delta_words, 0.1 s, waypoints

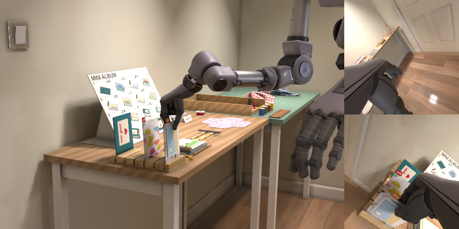R 1 303 1389, -1 100 1, -89 -1 46, 1, tips 15 37 125, 21 53 126, 5 54 125, -11 40 65, -27 38 59. L 241 200 665, 0 100 0, 88 0 48, 96, tips 15 12 123, 26 -105 124, 5 -106 125, -16 -106 122, -40 -102 103. Base. Camera 439, 0 19 98, 100 -1 0

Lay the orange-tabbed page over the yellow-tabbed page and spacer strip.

R right 0 tipaway 0 close 1t502516495i500496496m500495498r500500497l500500498 L down 1 B500499500
